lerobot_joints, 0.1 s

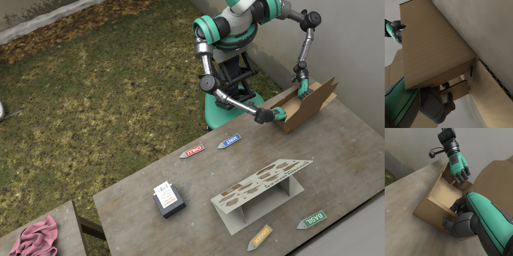R joints 73 26 -56 57 104 -79 -77, 596 -86 836, 1 18 -98, -10 98 18, 0, tips 17 43 123, 17 63 123, 7 45 59, -10 43 56, -22 42 51. L joints 56 55 -72 109 -9 -31 -1, 611 159 829, 89 29 -37, -29 96 5, 0, tips 17 -37 106, 19 -51 108, 6 -45 63, -10 -43 56, -22 -42 51. Torso joints 200. Base. Camera 1144 -727 2049, -52 15 -84, 46 88 -13
{"right_j1.pos": 73.3, "right_j2.pos": 26.0, "right_j3.pos": -56.4, "right_j4.pos": 57.1, "right_j5.pos": 104.0, "right_j6.pos": -78.6, "right_j7.pos": -76.7, "right_grip.pos": 0, "right_thumb_x.pos": 16.6, "right_thumb_y.pos": 43.0, "right_thumb_z.pos": 122.7, "right_index_x.pos": 16.5, "right_index_y.pos": 62.7, "right_index_z.pos": 123.4, "right_middle_x.pos": 6.6, "right_middle_y.pos": 44.9, "right_middle_z.pos": 59.3, "right_ring_x.pos": -10.3, "right_ring_y.pos": 43.3, "right_ring_z.pos": 56.1, "right_little_x.pos": -22.2, "right_little_y.pos": 42.1, "right_little_z.pos": 50.8, "left_j1.pos": 56.0, "left_j2.pos": 55.1, "left_j3.pos": -71.9, "left_j4.pos": 109.3, "left_j5.pos": -9.2, "left_j6.pos": -31.5, "left_j7.pos": -0.8, "left_grip.pos": 0, "left_thumb_x.pos": 17.1, "left_thumb_y.pos": -36.9, "left_thumb_z.pos": 105.9, "left_index_x.pos": 19.5, "left_index_y.pos": -50.6, "left_index_z.pos": 108.0, "left_middle_x.pos": 6.5, "left_middle_y.pos": -45.1, "left_middle_z.pos": 62.8, "left_ring_x.pos": -9.9, "left_ring_y.pos": -43.1, "left_ring_z.pos": 56.1, "left_little_x.pos": -21.9, "left_little_y.pos": -41.8, "left_little_z.pos": 50.7, "t1.pos": 199.8, "forward.pos": 0.0, "left.pos": 0.0, "turn_left.pos": 0.0}

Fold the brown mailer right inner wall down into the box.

{"right_j1.pos": 74.4, "right_j2.pos": 23.7, "right_j3.pos": -60.1, "right_j4.pos": 55.4, "right_j5.pos": 99.4, "right_j6.pos": -78.3, "right_j7.pos": -74.4, "right_grip.pos": 0, "right_thumb_x.pos": 16.5, "right_thumb_y.pos": 53.8, "right_thumb_z.pos": 118.3, "right_index_x.pos": 16.7, "right_index_y.pos": 58.3, "right_index_z.pos": 122.2, "right_middle_x.pos": 6.4, "right_middle_y.pos": 44.8, "right_middle_z.pos": 63.1, "right_ring_x.pos": -10.4, "right_ring_y.pos": 43.0, "right_ring_z.pos": 56.2, "right_little_x.pos": -21.8, "right_little_y.pos": 42.1, "right_little_z.pos": 50.8, "left_j1.pos": 52.8, "left_j2.pos": 54.3, "left_j3.pos": -70.1, "left_j4.pos": 108.2, "left_j5.pos": -16.0, "left_j6.pos": -30.7, "left_j7.pos": 1.9, "left_grip.pos": 0, "left_thumb_x.pos": 20.0, "left_thumb_y.pos": -56.1, "left_thumb_z.pos": 92.9, "left_index_x.pos": 23.4, "left_index_y.pos": -32.8, "left_index_z.pos": 92.9, "left_middle_x.pos": 6.5, "left_middle_y.pos": -45.2, "left_middle_z.pos": 62.9, "left_ring_x.pos": -10.2, "left_ring_y.pos": -42.5, "left_ring_z.pos": 56.0, "left_little_x.pos": -21.6, "left_little_y.pos": -41.8, "left_little_z.pos": 50.6, "t1.pos": 198.1, "forward.pos": 0.0, "left.pos": 0.0, "turn_left.pos": 0.0}
